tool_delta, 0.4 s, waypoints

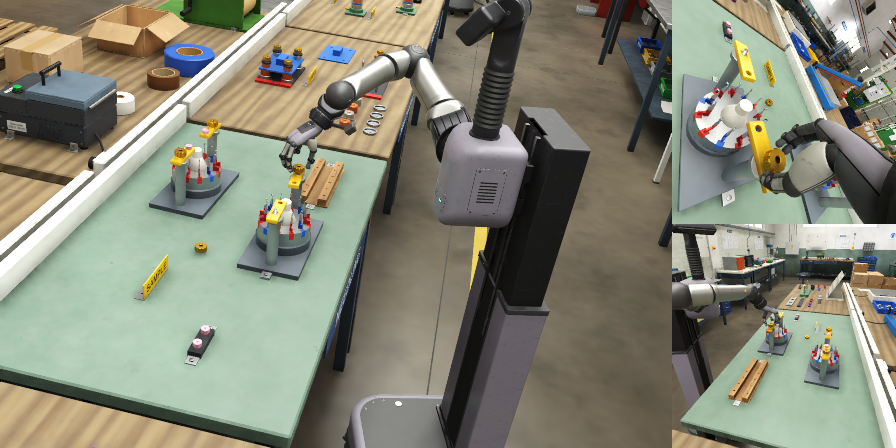R 1 826 1657, 1 100 0, -91 1 -41, 36, tips 13 15 104, 20 64 106, 5 63 105, -8 34 55. Base. Camera 1000, 6 51 86, 99 -11 0

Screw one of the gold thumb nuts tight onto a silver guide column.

R500501500500499402501t500499500i501500500m500501500r500500500 B500500500
